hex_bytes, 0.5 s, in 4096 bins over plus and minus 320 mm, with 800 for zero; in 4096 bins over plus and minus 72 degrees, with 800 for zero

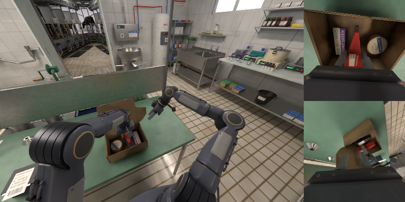R -13 500 488, -57 81 -8, -9 -16 -98, 36. L -174 614 418, -6 99 13, -91 0 -42, 46. Base. Camera 1544, 0 61 80, 100 0 0

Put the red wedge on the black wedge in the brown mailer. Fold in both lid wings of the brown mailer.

7C46337C66CD6D256ABD08198018D97FC8057FF724800800800
